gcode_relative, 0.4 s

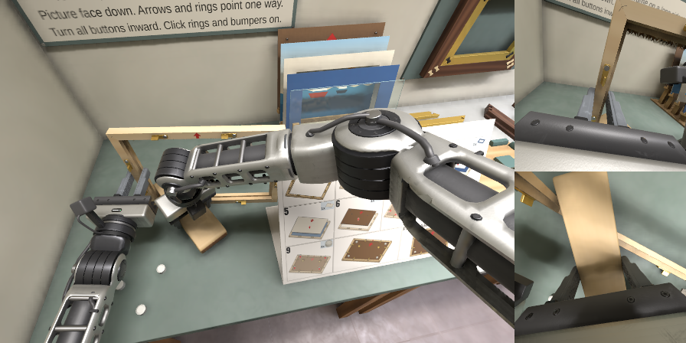R 387 188 38, 17 14 -98, 73 -68 2, 72. L 427 305 123, 99 11 1, 11 -99 0, 21. Base. Head 5 50. Camera 116 7 533, 64 6 -77, 9 -100 0

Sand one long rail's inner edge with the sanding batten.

T1 G91 G1 X-22.0 Y-23.2 Z1.0 A-0.2 B0.0 C-0.3 S61.4
T2 G91 G1 X0.0 Y0.0 Z0.0 A0.0 B0.0 C0.0 S0.0
